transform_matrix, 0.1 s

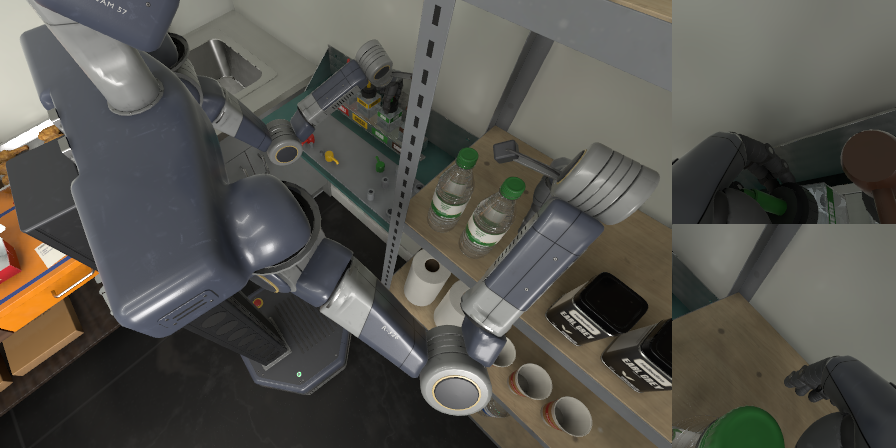R 492 -356 1230, 0 0 -100, 94 34 0, 96, tips 15 -12 123, 21 106 124, 4 106 125, -13 107 122, -28 104 102. L 607 159 1037, -1 -1 -100, -87 -50 2, 40, tips 16 -18 124, 24 -74 125, 6 -73 125, -10 -40 66, -21 -39 60. Base. Camera 59 -432 1744, 23 43 -87, 82 -57 -7
right matrix: -0.337 0.941 -0.004 0.492 0.942 0.337 0.000 -0.356 0.001 -0.004 -1.000 1.230; gripper: 0.096; thumb: 0.015 -0.012 0.123; index: 0.021 0.106 0.124; middle: 0.004 0.106 0.125; ring: -0.013 0.107 0.122; little: -0.028 0.104 0.102
left matrix: 0.499 -0.866 -0.014 0.607 -0.866 -0.499 -0.007 0.159 -0.001 0.016 -1.000 1.037; gripper: 0.040; thumb: 0.016 -0.018 0.124; index: 0.024 -0.074 0.125; middle: 0.006 -0.073 0.125; ring: -0.010 -0.040 0.066; little: -0.021 -0.039 0.060
base: 0.000 0.000 0.000

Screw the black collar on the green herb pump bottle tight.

right matrix: -0.337 0.942 -0.004 0.493 0.942 0.337 -0.002 -0.356 -0.001 -0.005 -1.000 1.230
left matrix: 0.043 -0.999 -0.016 0.606 -0.999 -0.043 0.001 0.159 -0.002 0.016 -1.000 1.036; gripper: 0.024; thumb: 0.016 -0.038 0.119; index: 0.023 -0.064 0.123; middle: 0.006 -0.065 0.123; ring: -0.010 -0.040 0.063; little: -0.021 -0.039 0.057
